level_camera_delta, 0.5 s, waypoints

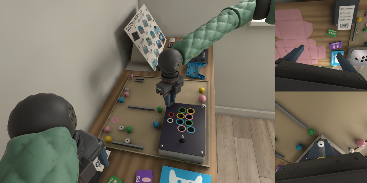R 76 578 588, 0 100 0, 79 0 62, 21. L -158 404 177, 0 100 0, 53 0 85, 110. Base. Camera 1447, -7 65 76, 99 11 0

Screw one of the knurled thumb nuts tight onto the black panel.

R501500500500622500479 L500500500500500500500 B500500500
